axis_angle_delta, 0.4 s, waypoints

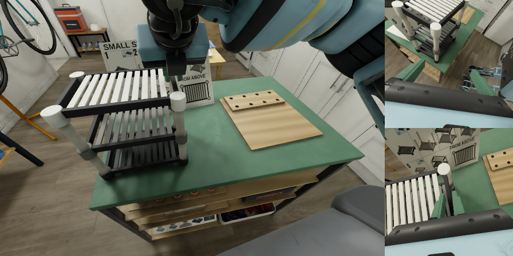R 542 -78 273, 57 -5 -82, -9 -100 -1, 17. L 399 274 269, 22 -72 -66, -96 -29 -1, 110. Base. Head -17 46. Camera 215 -24 436, 66 -20 -72, -29 -96 0

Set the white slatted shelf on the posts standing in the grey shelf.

right position: -3.4 -3.1 3.8; gripper: 4.5
left position: 0.0 0.0 0.0
base: 0.0 0.0 0.0
